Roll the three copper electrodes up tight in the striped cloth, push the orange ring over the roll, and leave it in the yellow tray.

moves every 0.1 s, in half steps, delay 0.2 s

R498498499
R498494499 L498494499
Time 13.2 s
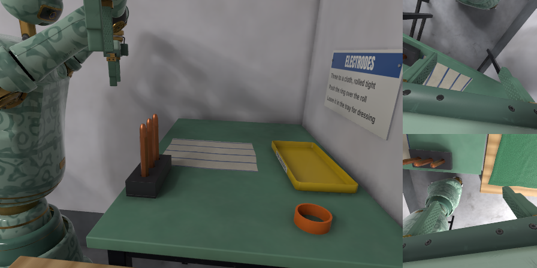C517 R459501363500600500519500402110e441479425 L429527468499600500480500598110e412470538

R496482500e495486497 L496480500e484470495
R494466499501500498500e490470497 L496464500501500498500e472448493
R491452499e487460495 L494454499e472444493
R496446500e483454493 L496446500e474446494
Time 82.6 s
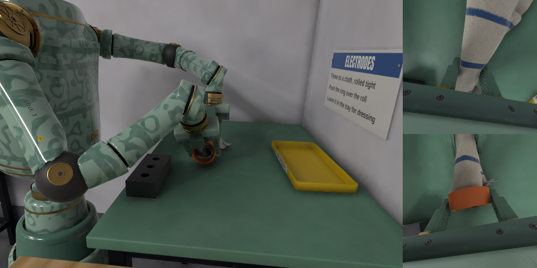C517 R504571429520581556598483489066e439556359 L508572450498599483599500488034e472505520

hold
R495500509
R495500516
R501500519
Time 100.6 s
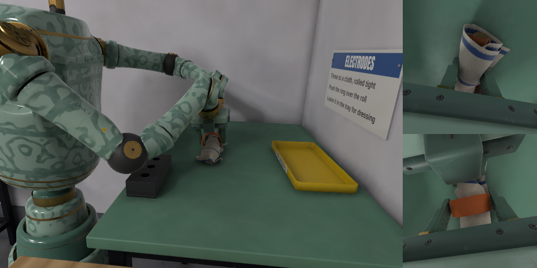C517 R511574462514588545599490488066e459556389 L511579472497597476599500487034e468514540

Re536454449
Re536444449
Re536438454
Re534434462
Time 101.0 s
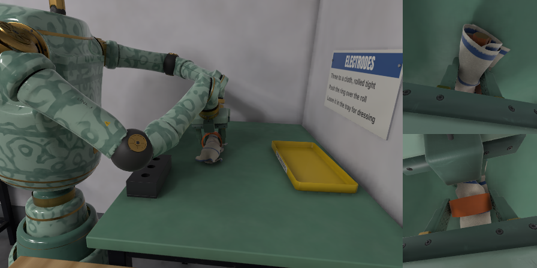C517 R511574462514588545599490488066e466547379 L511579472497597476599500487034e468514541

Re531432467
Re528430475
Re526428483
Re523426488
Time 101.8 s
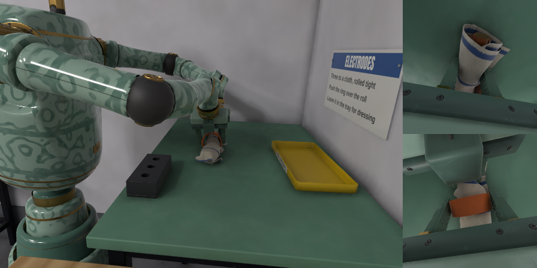C517 R511574462514588546599491488066e477518370 L511579472497597476599500487034e468514540

hold
hold
R500498500 L498498499
Re503500499 Le503502502
R498496499e506504497 Le504506505
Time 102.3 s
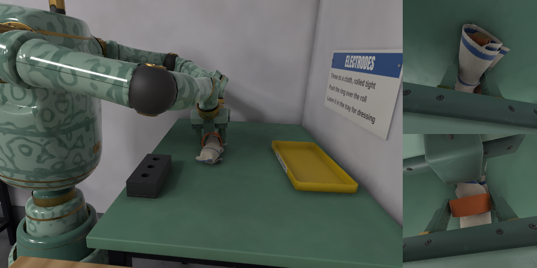C517 R511574462514588545599490488066e477517370 L511579472497597476599500488034e468514541

Re508510493 Le507510508
Re512512495 L500496500e508512509
Re515512495 Le508516509
Re515514495 Le510516510
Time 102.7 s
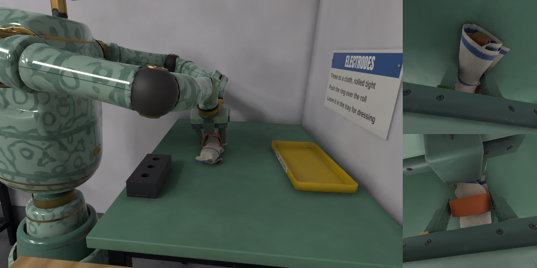C517 R511574462514588545599490488066e479519369 L511579472497597476599500487034e469516542

Re515516495 Le510516510
Re515516495 Le511516509
Re515516495 L498498499e511516509
R499498502e514516496 Le509516508
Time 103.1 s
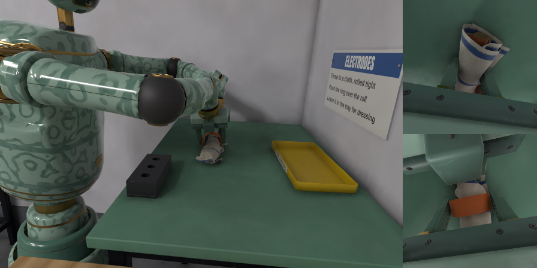C517 R511574462514588545599490488066e481522368 L511579472497597476599500487034e471519544

Re511514497 Le509514505
R497500501e509510496 L498500499e507510504
Re506508497 Le505508503
hold
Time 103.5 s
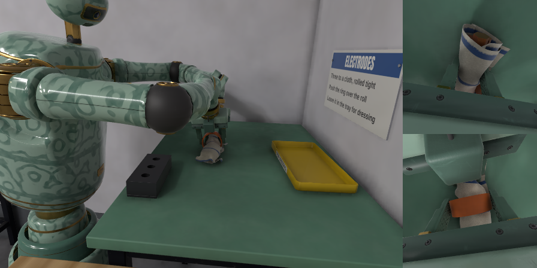C517 R511574462514588545599490488066e485525367 L511579472497597476599500487034e473523546

hold
hold
R497494501 L498492499500498500500
R499490502501498503500 L500484500
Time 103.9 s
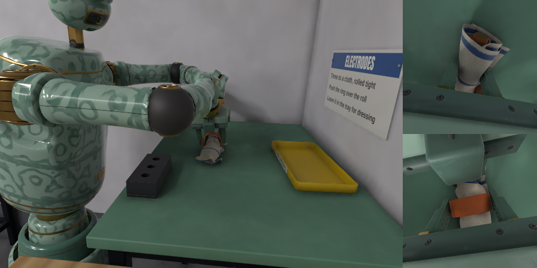C517 R511574462514588545599490488066e485526367 L511579472497597476599500487034e474523546

R499486502 L501480498
R500482500502500501500 L501476498498498499500
R507470500 L511466497499498497500
R518458497 L523452497499498495500
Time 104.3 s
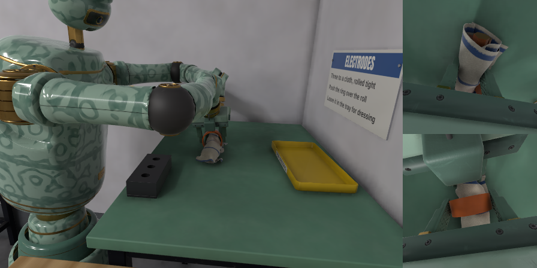C517 R511572462513588545599491489066e485525368 L511577472497597476599500488034e474522546

R526458494 L529452494500500493500
R533464491 L535460492499500490500
R543474486501500491500 L545470487498498487500
R553484480498498483500 L555480481497498482500
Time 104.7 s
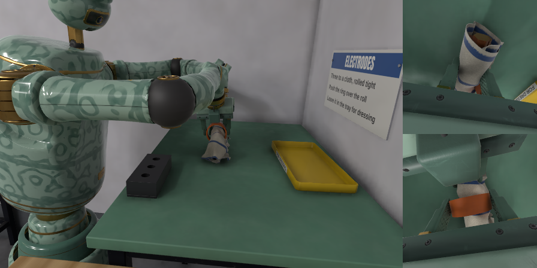C517 R516564461513588546599491489066e485521369 L516568471501597476599496488034e475517543

R560492477498498480500 L561488478497498477500
R563496474498500480500 L565492475497498477500
R564496473498500480500 L565492475497498477500
R562496473499500478500 L565492475497496477500
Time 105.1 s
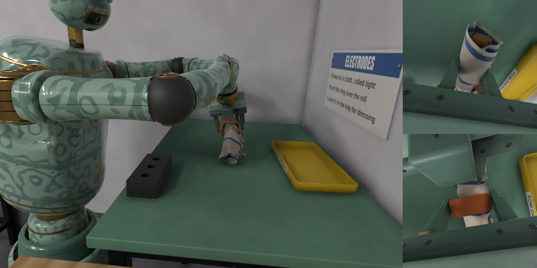C517 R529561457522586545598480490066e485522368 L529565467514596474598482489034e478519537

R562496473499500478500 L565492475497498477500
R564496473499500478500 L565492475498498480500
R564496473499500478500 L563492474498498480500
R563496474499500478500 L563490474497498477500
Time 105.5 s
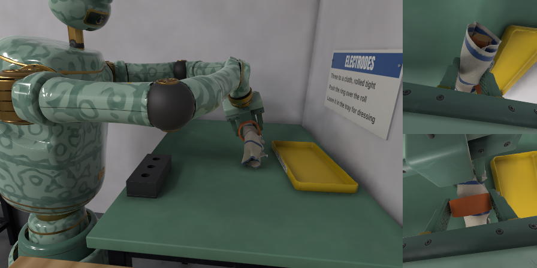C517 R543561451535583544593466491066e485525367 L545565461530591473594466491034e481521529

R562496473498498480500 L563490474497498477500
R562496473497498477500 L562490476499498478500e510504455
R563494474499500478500 L562490476499498478500e509502452
R563494474499500478500 L562490476497498477500e508506451
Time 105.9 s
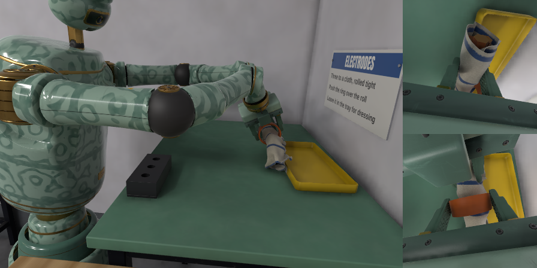C517 R558561446546577544588452493066e485527368 L560564455545585472587452493034e483524519

R559496474499500478500 L560492477496498479500e508510447
R554498476498500480500 L554494478498498480500e502510448
R535508483498500487500 L533502487498500487500e501510466
R513514494 L510510494499500495500e501508487
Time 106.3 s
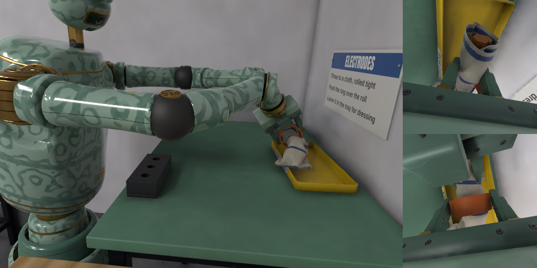C517 R572560440556570543579439495066e486530371 L574564450558577471579439495034e485526507

R501510498 L500506500
R498500499499500497500
hold
hold
